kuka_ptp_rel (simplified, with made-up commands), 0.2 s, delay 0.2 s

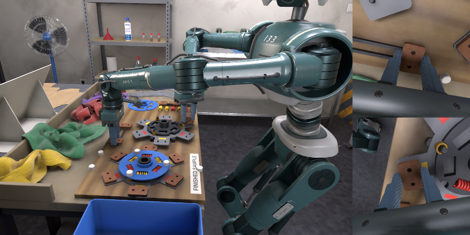R joints 91 26 -104 115 -95 77 -31, 358 -53 56, 0 0 -100, 85 52 0, 31. L joints 86 8 -104 43 98 -77 36, 613 104 34, 1 0 -100, -2 100 0, 31. Torso joints 378. Base. Camera 366 847 455, 4 -91 -40, -100 -5 2

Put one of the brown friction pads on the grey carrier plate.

R: PTP_REL {A1 -0.29, A2 -0.25, A3 -0.19, A4 -0.03, A5 -0.38, A6 -0.18, A7 0.30}
R: GRIP(20.5)
L: GRIP(19.8)
